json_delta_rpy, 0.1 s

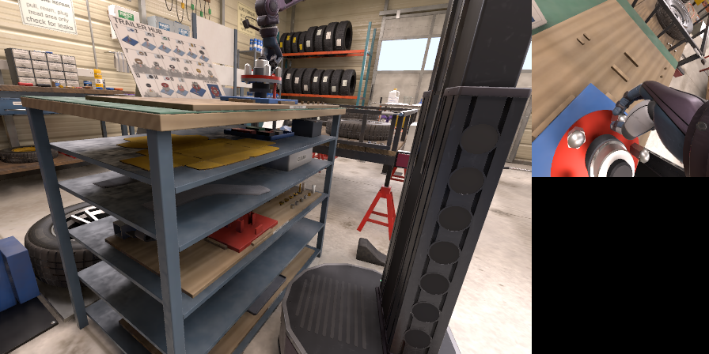R 448 -226 977, 9 36 -93, -22 -90 -37, 12, tips 10 26 104, 19 45 102, 9 56 104, -8 36 47, -18 35 42. Base. Camera 126 707 891, 29 -91 -30, -95 -32 5

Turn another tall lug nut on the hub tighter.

{"arm": {"grip": 0.23, "thumb": {"thumb_x": 0.1, "thumb_y": -2.5, "thumb_z": -0.2}, "index": {"index_x": 0.1, "index_y": 2.1, "index_z": 0.4}, "middle": {"middle_x": 0.7, "middle_y": 2.3, "middle_z": -0.1}}}
